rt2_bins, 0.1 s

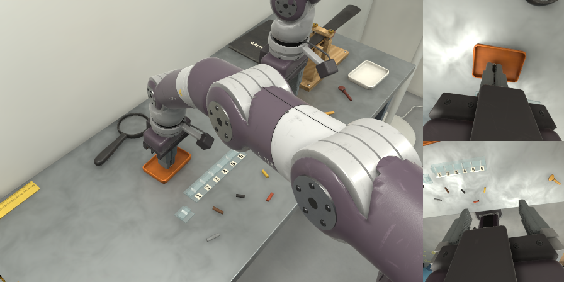R 439 -159 1010, 0 0 -100, 0 -100 0, 94. L 614 0 852, 14 -1 -99, 0 -100 0, 6. Camera 177 394 1544, 42 -53 -74, -79 -61 0

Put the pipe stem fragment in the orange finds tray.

0 128 128 128 128 128 128 0 128 128 125 128 128 128 238
